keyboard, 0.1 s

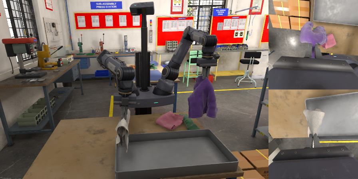R -63 412 796, -9 99 -8, 99 9 8, 4. L 444 287 1067, 1 100 1, -100 1 -10, 9. Base. Camera 665, -1 32 95, 100 3 0

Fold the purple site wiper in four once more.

R> x4 L> x4
